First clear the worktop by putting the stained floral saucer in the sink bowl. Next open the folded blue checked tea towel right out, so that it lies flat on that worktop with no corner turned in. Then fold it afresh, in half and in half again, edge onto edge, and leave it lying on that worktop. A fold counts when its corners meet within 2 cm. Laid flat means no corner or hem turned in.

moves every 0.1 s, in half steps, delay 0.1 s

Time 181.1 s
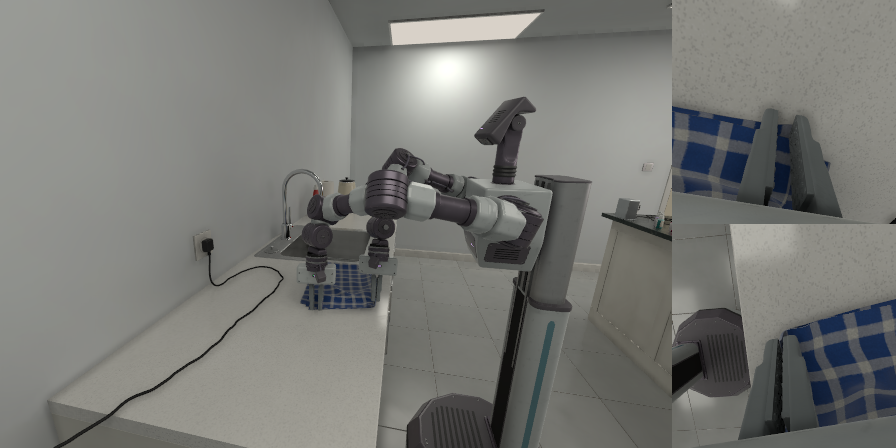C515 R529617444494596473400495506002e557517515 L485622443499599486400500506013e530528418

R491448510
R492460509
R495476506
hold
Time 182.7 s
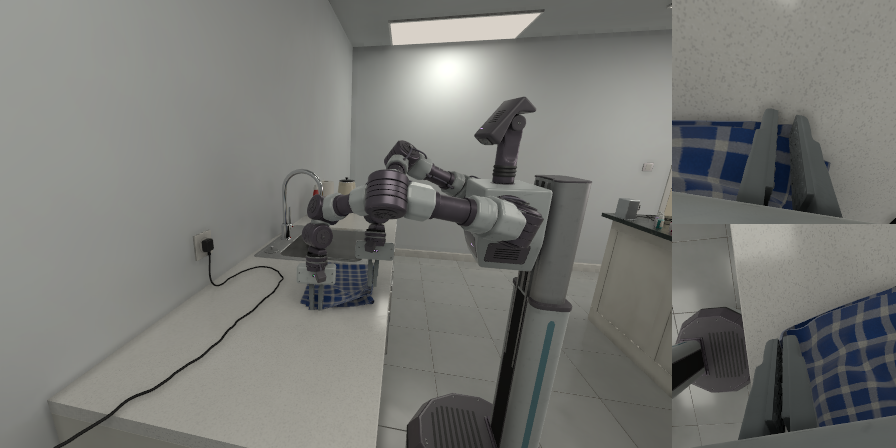C515 R527606447494596472400495506002e559511517 L485622443499599486400500506013e530528418

R493498505 L495508506e497502521
R490500505 L490508507e495508523
R489500506 L489508509
R490500505 L490508507
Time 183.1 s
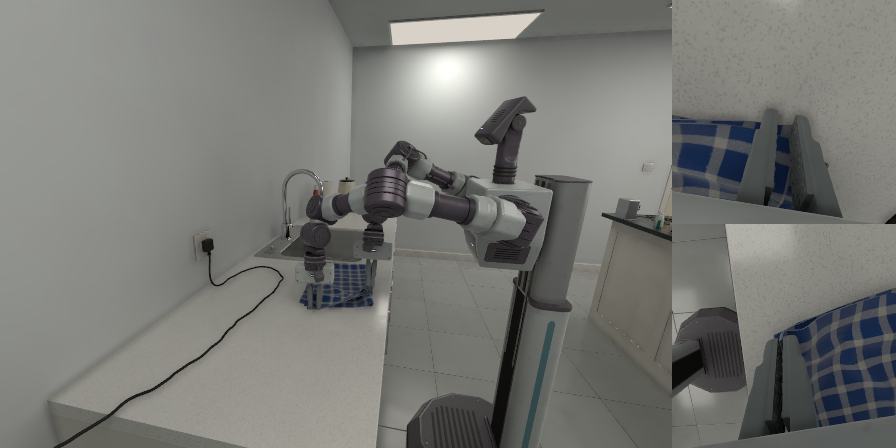C515 R525606447494596472400495506002e559511517 L484622444499599486400500507013e530527421

R493498505 L493508505
L497508503
hold
hold
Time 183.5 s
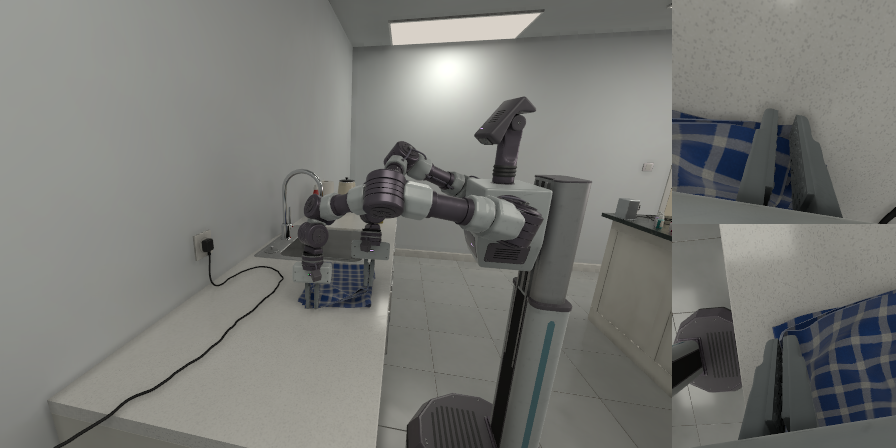C515 R524606448494596472400495506002e559512517 L482622445499599486400500506013e529528423

R501502501
R500514500
R501528499
R503542497
R503546497
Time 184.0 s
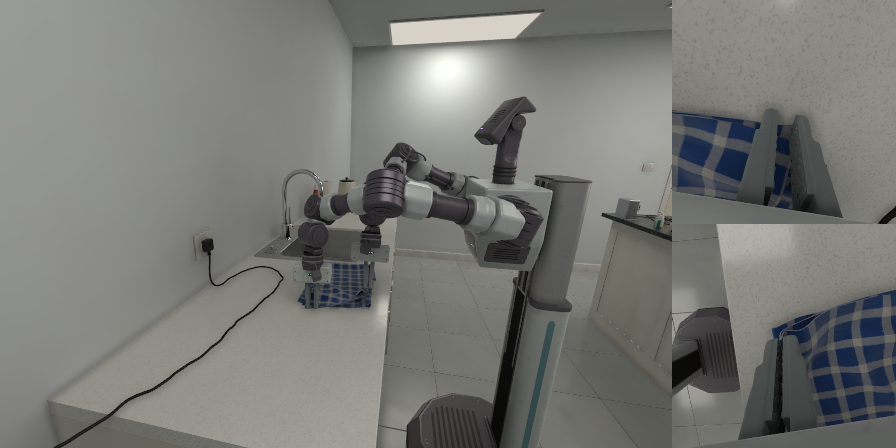C515 R523609447494596473400495506002e558513517 L482622445499599486400500506013e529528423

R503544497
R501538499
R501530499
R503522500
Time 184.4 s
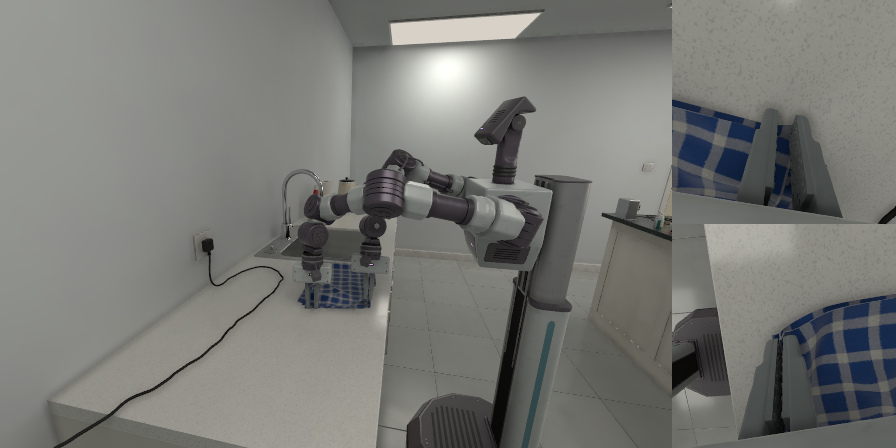C515 R524617447494596473400495506002e556519515 L482622445499599486400500506013e529528423

R501512501
hold
R501504501
hold
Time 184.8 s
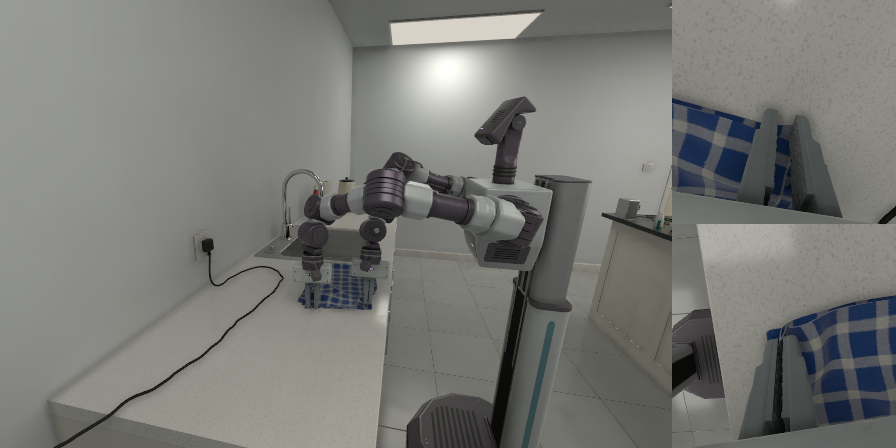C515 R524620446493596472400495506002e556521515 L482622445499599486400500506013e529528423

hold
R501500501
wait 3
R501500501500500500519
R501502501
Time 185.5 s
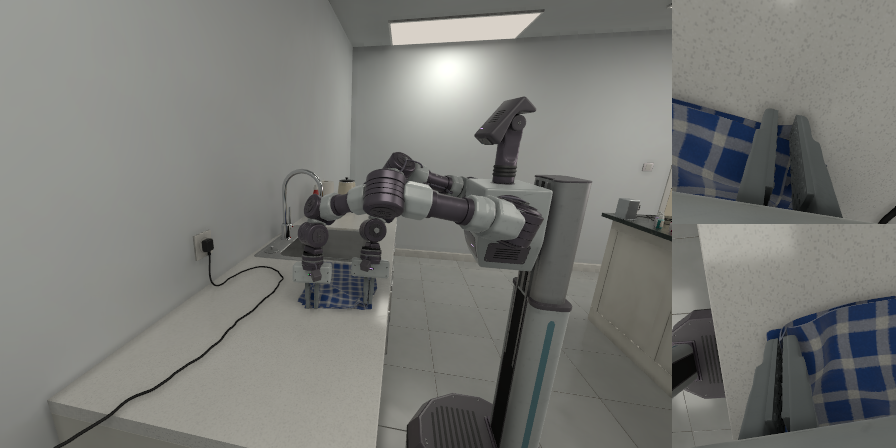C515 R524620446494596472400495506002e556521515 L482622445499599486400500506013e529528423

R501504501
Re496512502
hold
hold
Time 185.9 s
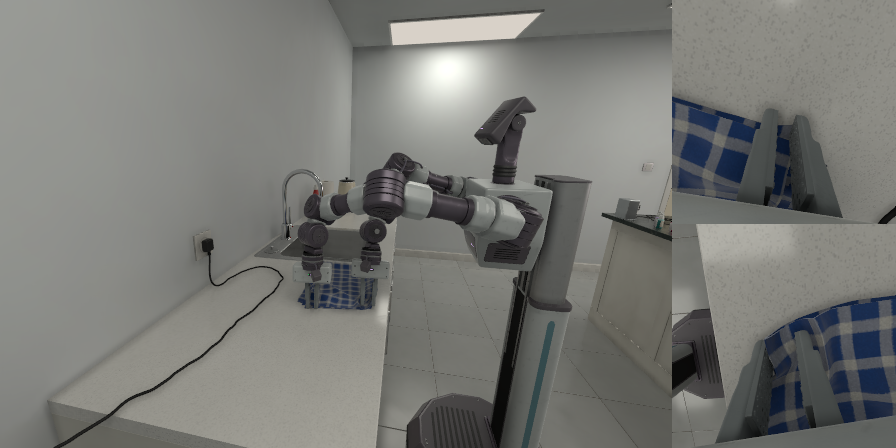C515 R524620446494596472400495506021e556522515 L482622445499599486400500506013e529528423

R503498503e496510504
R504496501e496510504
R506498503
R513498501
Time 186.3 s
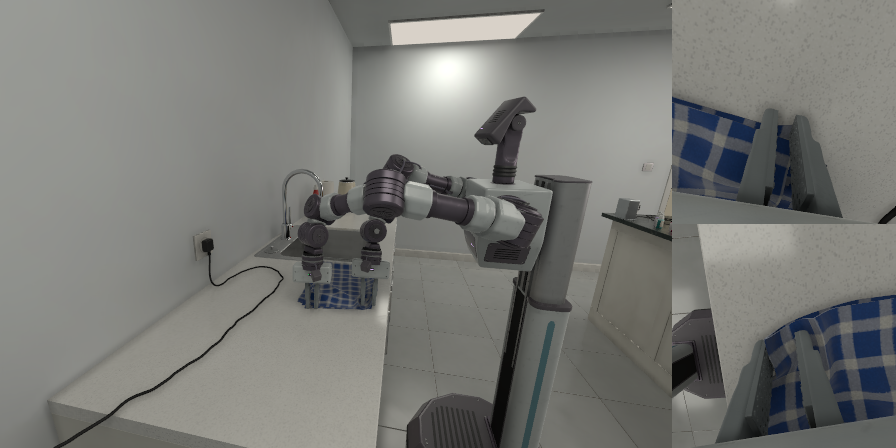C515 R524620446494596472400495506021e555523516 L482622445499599486400500506013e529528423

R521498501
R527494500
R530492503
R525474512
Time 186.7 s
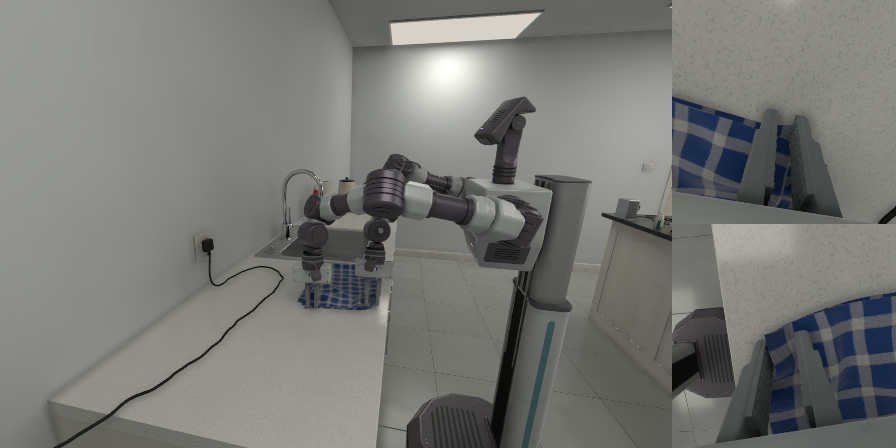C515 R527620446494596472400495506021e555522517 L482622445499599486400500506013e529528423

R518452522
R510440528
R507444528
R506462520
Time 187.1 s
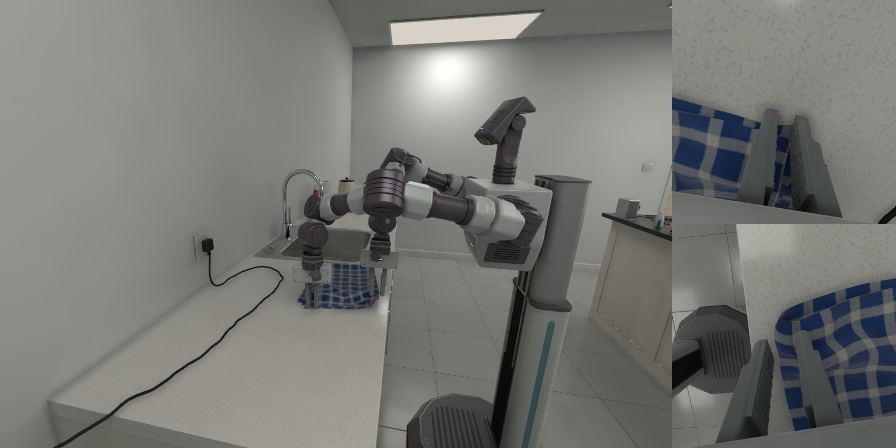C515 R531614449493596472400495506021e557516522 L482622445499599486400500506013e529528423

R505482510
hold
hold
hold
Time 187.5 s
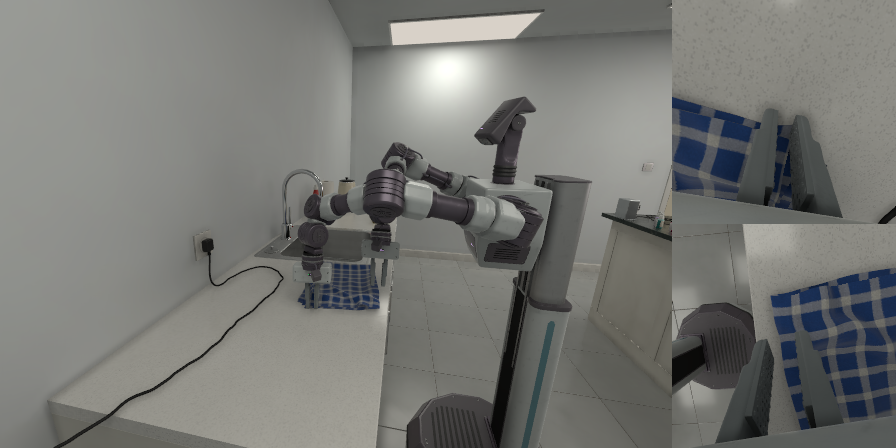C515 R532607452493596472400495506021e558512525 L482622445499599486400500506013e529528423

R496496513499508499478 L503500500500500500521
R491492527497516497500 L503488500
R483486545496524496500 L501472501499504499500
R481484553494530495500 L502460504499508499500
R474482558493534496500 L500456506499520501500
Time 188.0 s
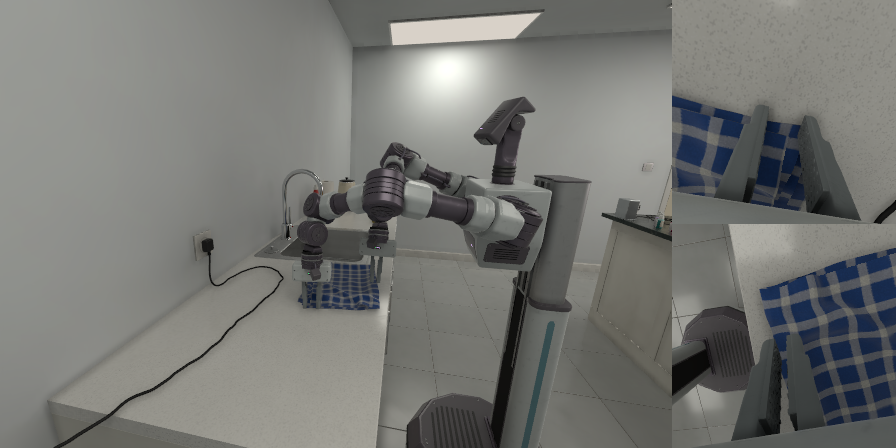C515 R530607455493596472401496513008e558512530 L482621444499599486400500507028e530527423

R468486555493536499500 L499464504499532501500
R460488553493536502500 L495472506499546501500
R458490551494536503500 L490478507497554500500
R455492551493536505500 L491478510499558501500
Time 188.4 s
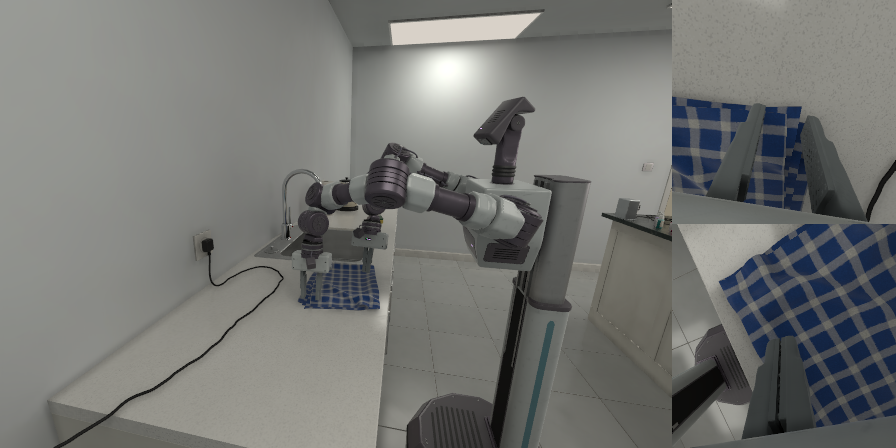C515 R523603467487594469408500538000e558512541 L481613445496599486404500527034e531522423

R457492553493538505500 L491478510499558501500
R454492550493538505500 L491480510497556503500
R448494545493540505500 L492484512497556503500
R439502534492546506500 L491490516497556506500e501496496
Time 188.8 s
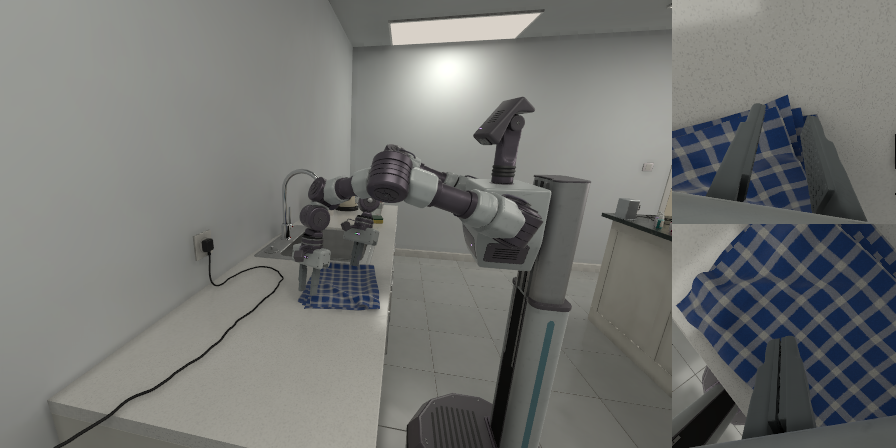C515 R514602476478593469419500558000e559514550 L479609447490599487419500559034e533517422

R433510525489550506500 L491498516496556507500e499508486
R426516516489554506500 L492504517496556510500e496514480
R423518513489556506500 L492506517496556510500
R423520510489556506500 L494506519498554511500
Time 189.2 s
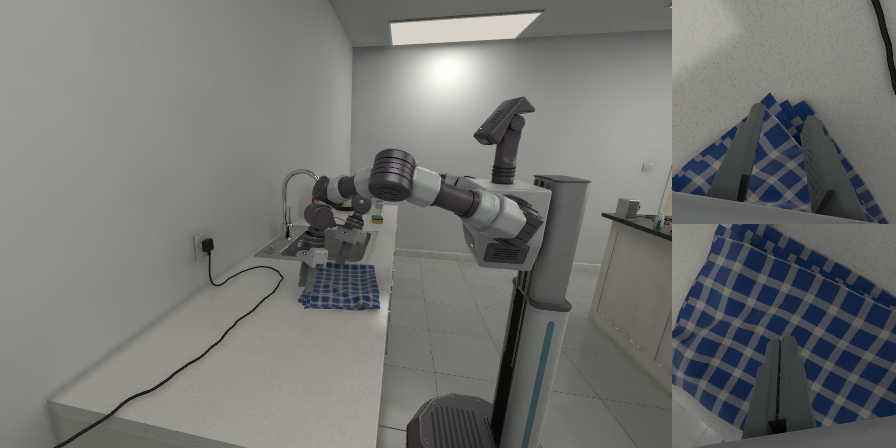C515 R500604482464589473445503583000e557518550 L476608450481598490452499588034e533517419

R424520509489556506500 L494506519498554511500e498518476
R424518512490556507500 L495504520498554511500
R427518512490554507500 L495506520498552511500
R441514511490544507500 L495504517498544509500
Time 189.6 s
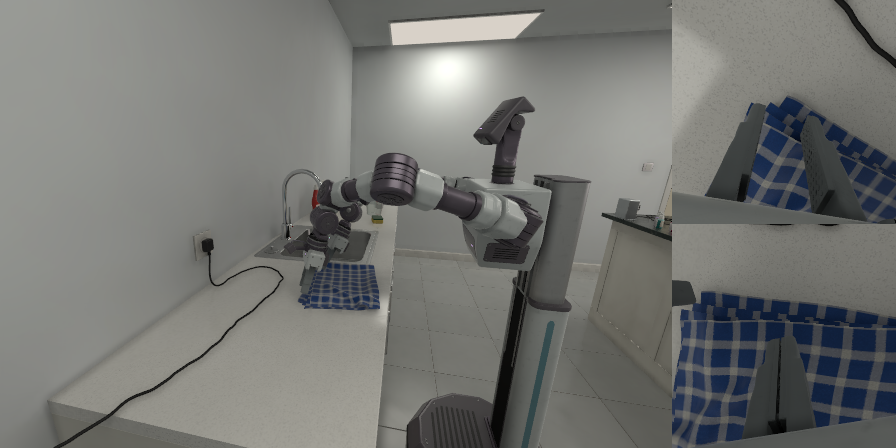C515 R484608484453586483480508598000e553526542 L474610454471596498488499599034e533519413

R456510509492534506500 L498502514499532507500
R478504507496520504500 L500500508499518504500
hold
hold
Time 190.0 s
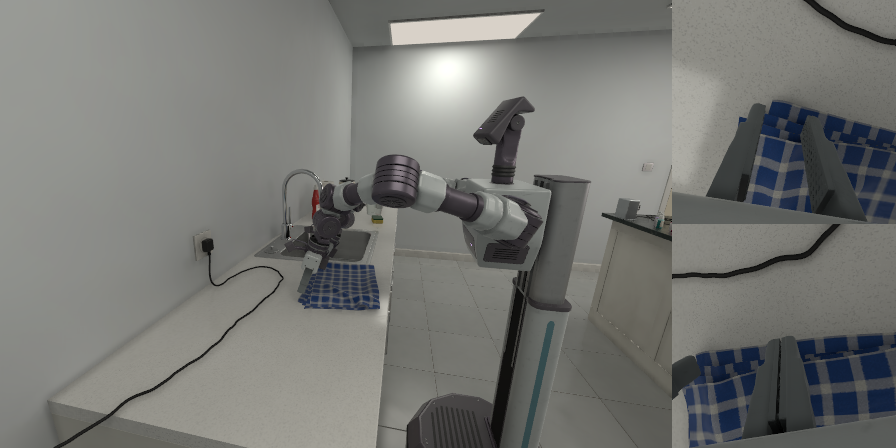C515 R474610486447584491504513599000e551531535 L473611456467594504511500599034e534519411

hold
hold
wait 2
R503496500
hold
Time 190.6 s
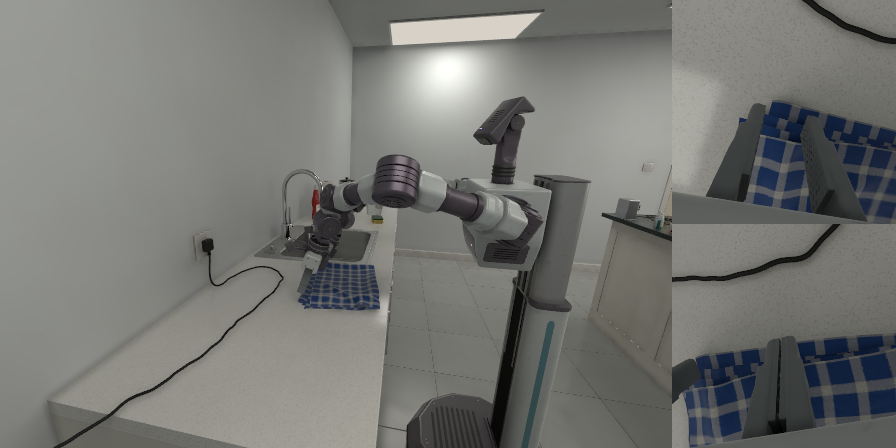C515 R474610486446584492505513599000e551531535 L473611456466594504512500599034e534519410

hold
hold
R503502506 L503498500500488497482
R502506507 L501500499501476496500
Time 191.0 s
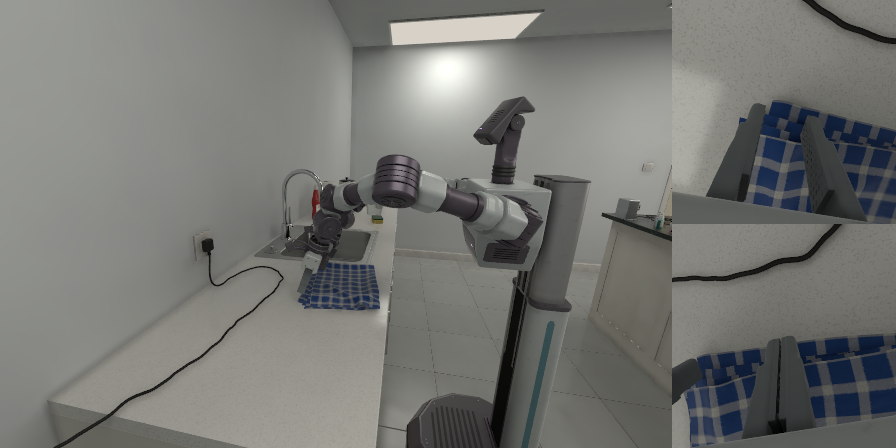C515 R473610486446584492505513599000e551531535 L473611456466594504511500599034e534519410

R500512511 L500502497501462493500
R499514513499500499500 L498506496501454490500
R499516513 L498506496501448490500
R498516511e499510499 L498504496501448490500
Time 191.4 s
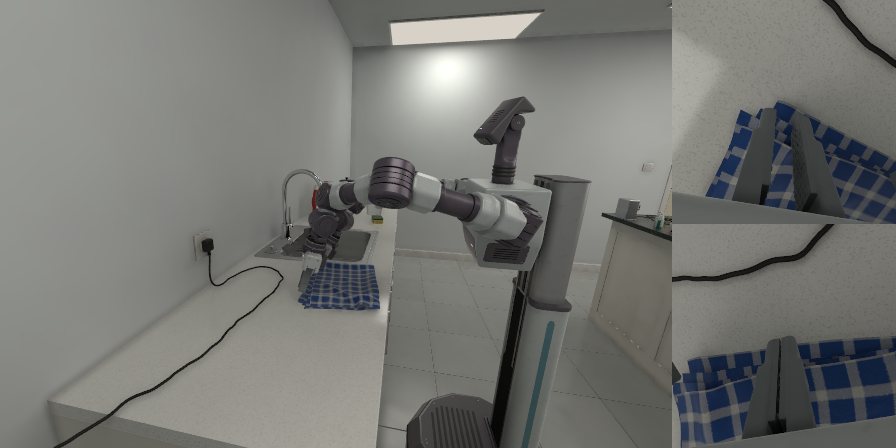C515 R473613488447584492505513599000e551532536 L472612455472596496484499599016e532521416

R499516510 L501506496501448490500
R500514508 L501508499501448490500
R500512506 L501514499500448492500
R500512506 L500516500501448493500
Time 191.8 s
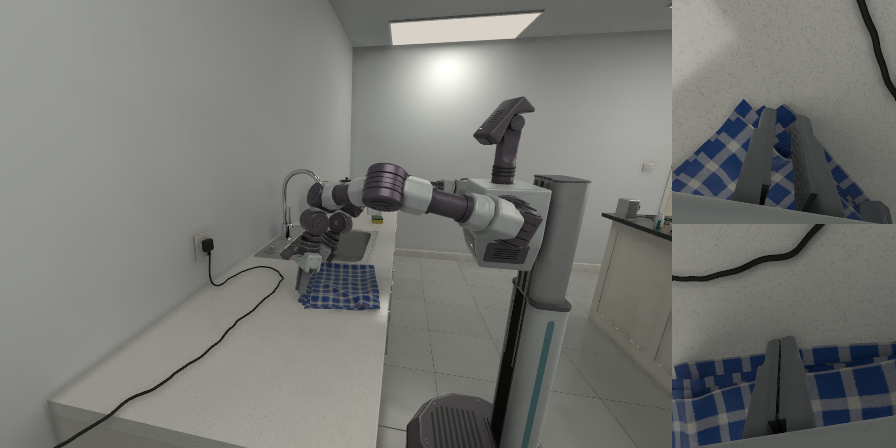C515 R472616489447584491505513599000e551534537 L472614454482598489450500587016e530524424

R502512504 L503520500500450494500
R504512501 L503518500500454494500
R503512500 L503514500498466496500
R503514500 L503506500498478496500
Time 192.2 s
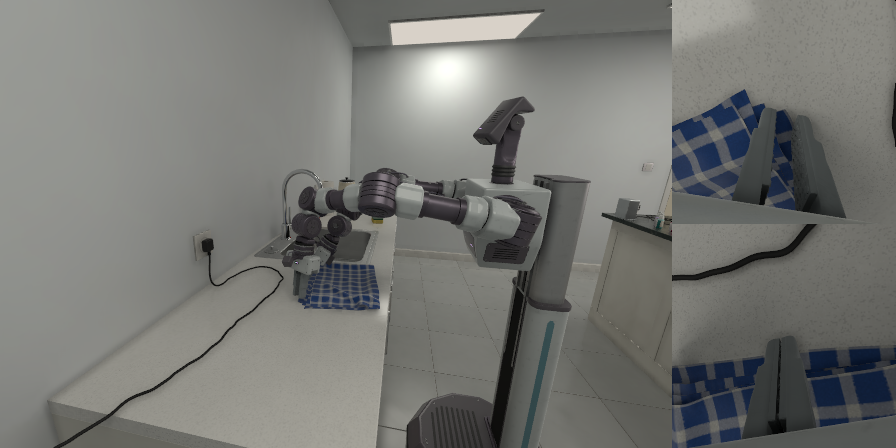C515 R472619489447584491505513599000e551536537 L471618454491598485425503566016e528530434

R503512500 L504502501
R504508501
R504504501
hold
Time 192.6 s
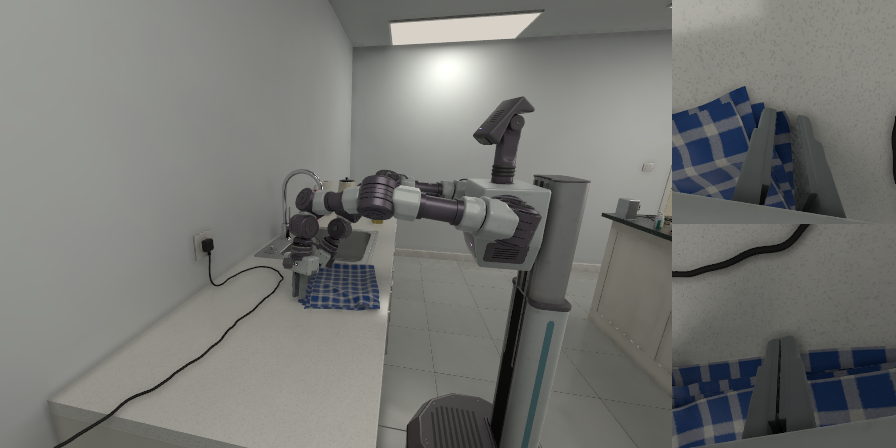C515 R472621489446584491505513599000e550537536 L471619454493598483421505561016e528533439

hold
R503506503 L504508498
R504508501 L506516497500498500500
L507520495
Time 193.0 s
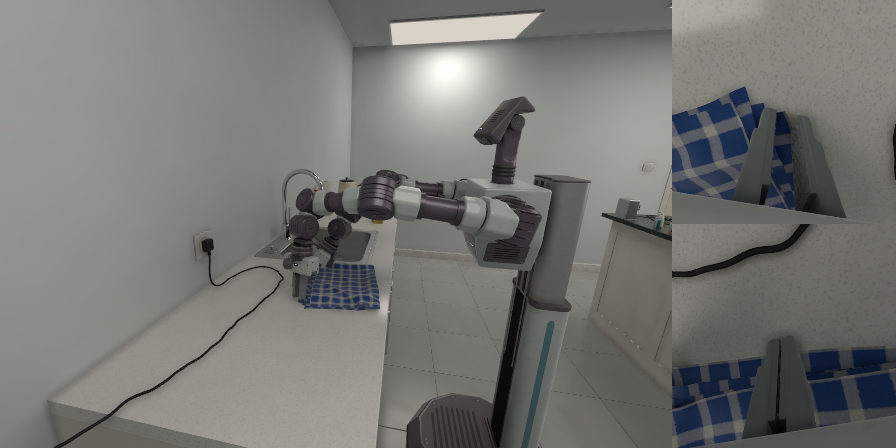C515 R472621489446584491505513599000e550538536 L471619454493598483421505561016e528533439

L504514498
L503508500
hold
hold
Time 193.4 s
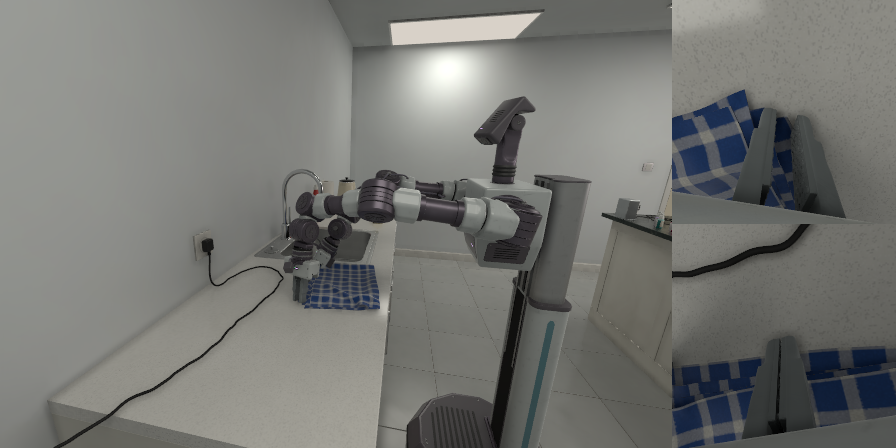C515 R472621489446584491505513599000e550538536 L472622454493598484420505560016e528535439

L499508504500500500492
L493510507500500500492
L495510506500502500493
hold
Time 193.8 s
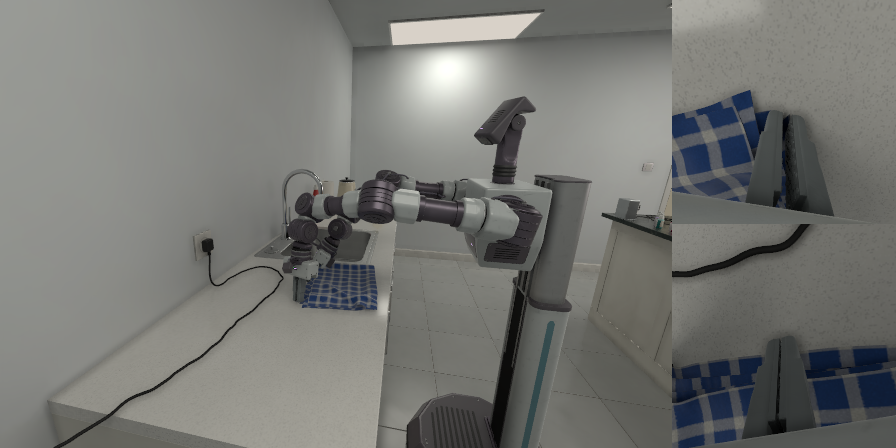C515 R472621489446584492505513599000e550538536 L471622455493598484420505560003e528536441

L501506501
hold
hold
hold
L503498500
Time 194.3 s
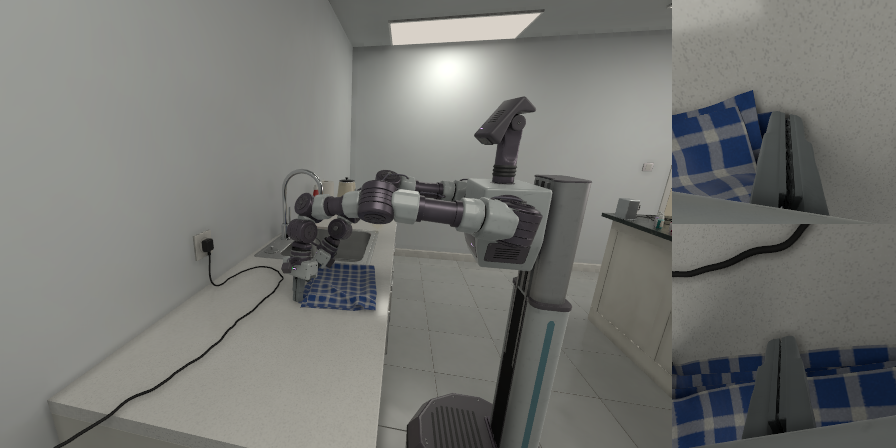C515 R472621489446584491505513599000e550538536 L470622455493598484421505561002e528537442

L503490500
L503484500
L504480501
L504484501
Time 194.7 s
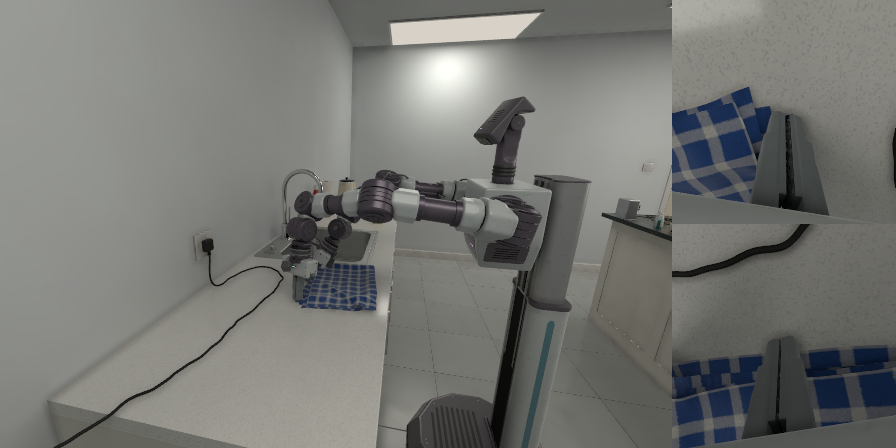C515 R472621489446584492505513599000e550538536 L470621455493598484421505561002e528536442

hold
hold
L506500500
hold
hold
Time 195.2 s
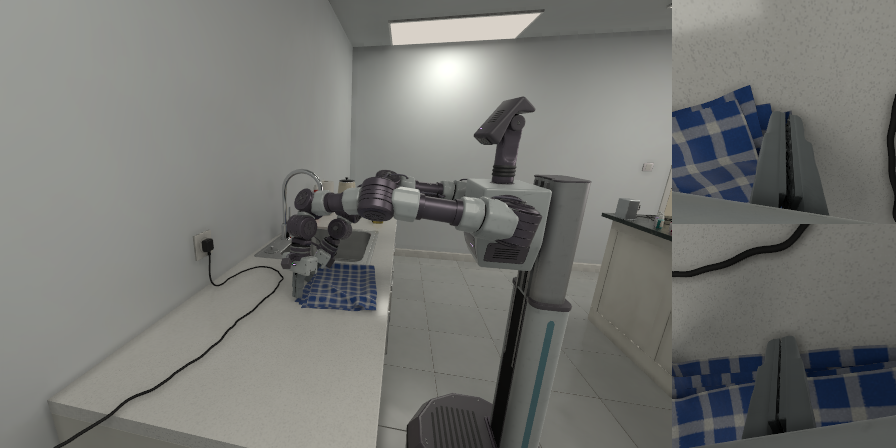C515 R472621489446584492505513599000e550538536 L470619455493598484421505561002e528535442

L505492494499508499519
L507486490499518499500
L509482487497524497500
L509484487497524497500
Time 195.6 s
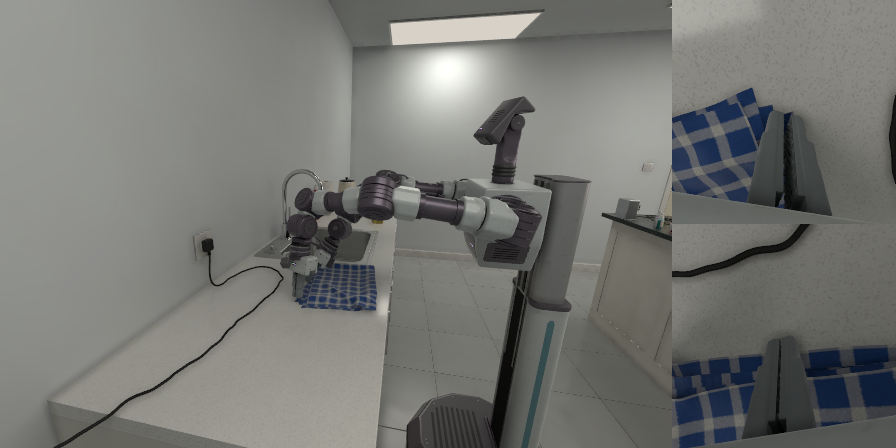C515 R472621489446584491505513599000e550538536 L470618454493598483424505565008e528533440

hold
hold
hold
hold
hold
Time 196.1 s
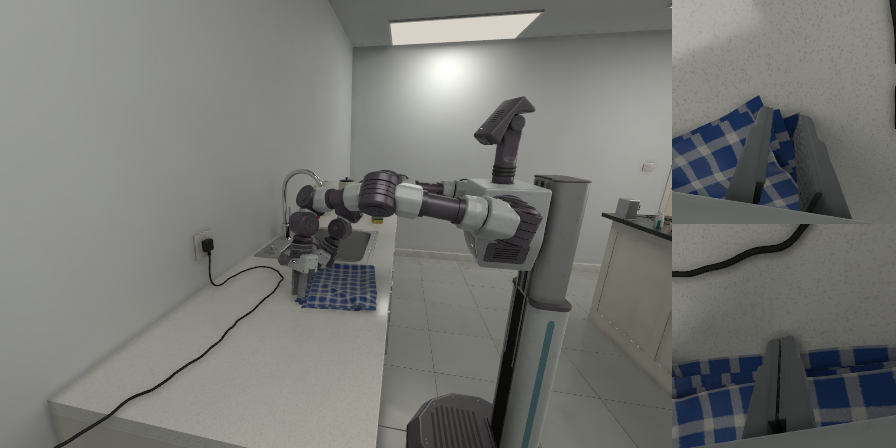C515 R472621489446584492505513599000e550538536 L471616452492598483431507572021e529531438

hold
L506500500
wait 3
R503504503 L503498506507494501479
R504498501 L502498513517486502500
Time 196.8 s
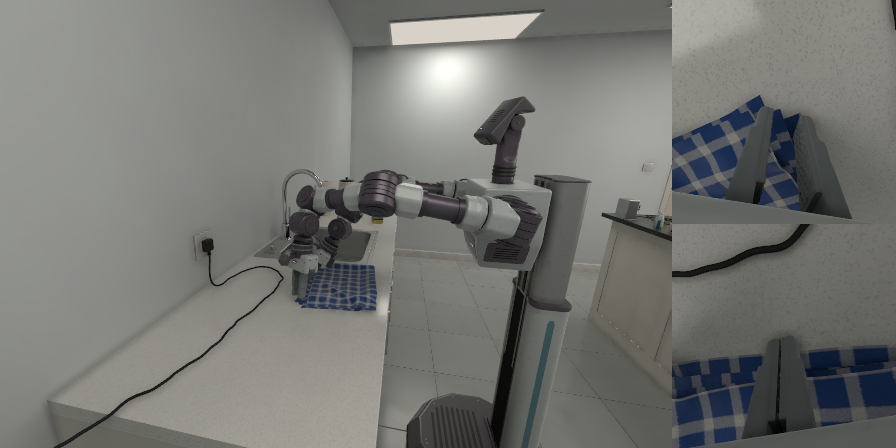C515 R472621489446584492505513599000e550538536 L471616452492598483431507572021e529531437

R504490501 L501496517527478503500
R504482501 L501496520534472504500
R503476500 L501496520538468503500
R504476498497498500500 L501496523538466503500e501514433
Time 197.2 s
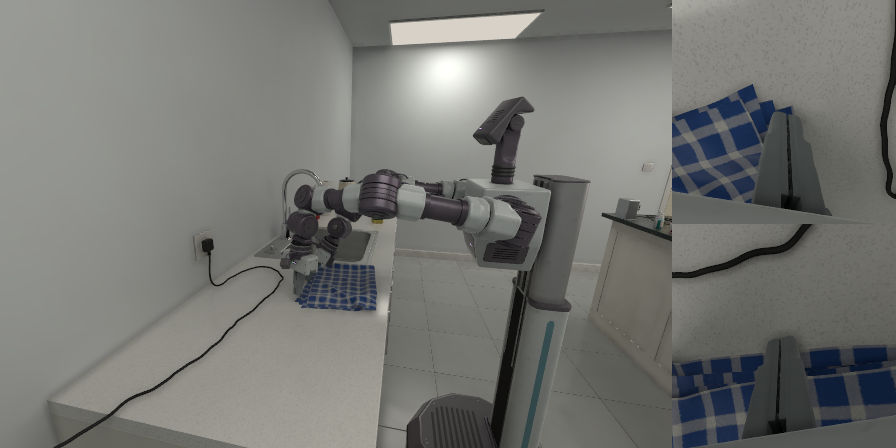C515 R472620489447584491505513599000e551537536 L470616455492600498422495563000e528531428

R505480488493496499500 L498498520534464501500
R505486480487496499500 L498504517530462500500
R504492469480494498500 L495510512525460499500
R505498462476494497500 L495514509521458498500
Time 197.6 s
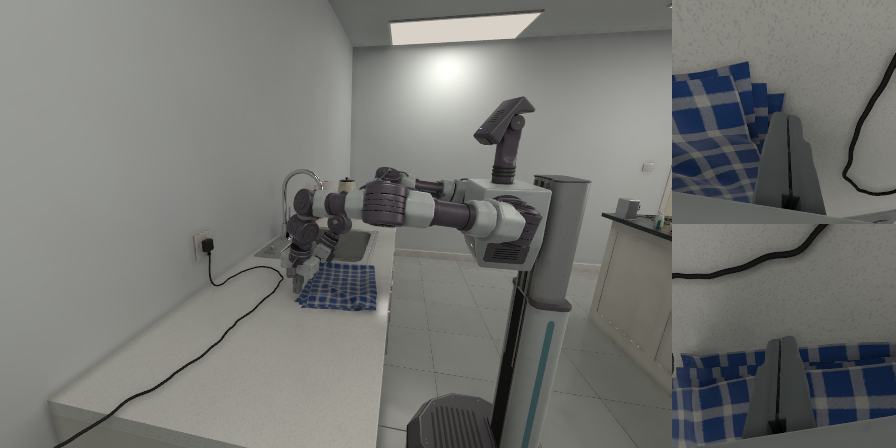C515 R472616487447584487503517598000e551535538 L469616459488598518410482539000e529534414

R507500460476492497500 L493516507518458498500
R508500461479494497500 L495516506517464499500
R506504470486496498500 L499516504511476500500
R503504476492498500500 L500518503506488500500
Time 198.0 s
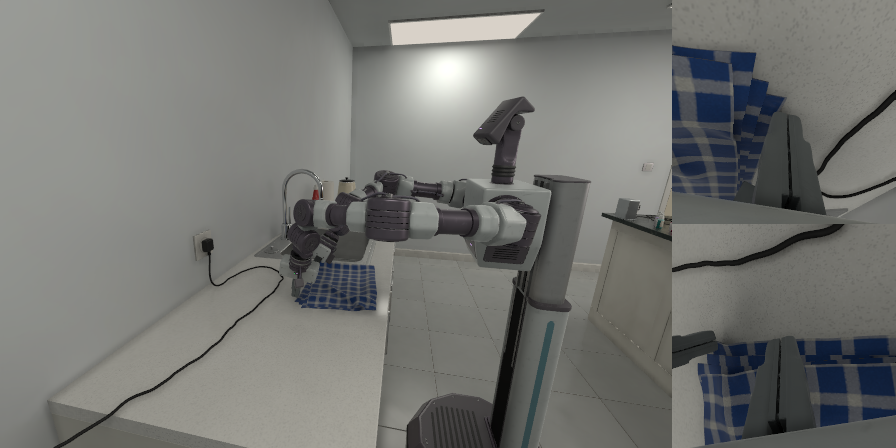C515 R473616479450582472499532595000e551538541 L467619460483595527403479510000e530540407

R504508484 L501516501503496500500
R502506491 L503512503
L504510501
hold
